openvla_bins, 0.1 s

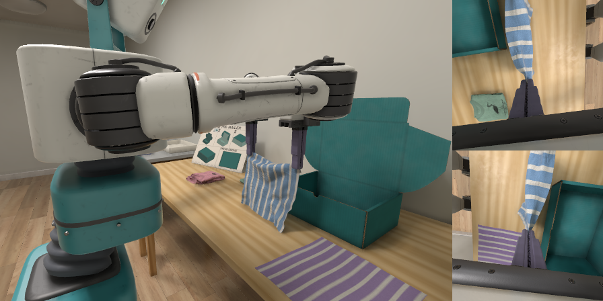R 218 43 706, 0 98 19, 84 -10 54, 2. L 96 4 891, 0 98 19, -83 11 -55, 2. Base. Camera 405, 0 -98 -20

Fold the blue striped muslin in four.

130 125 129 128 128 128 10 131 125 128 129 129 128 11 128 128 128
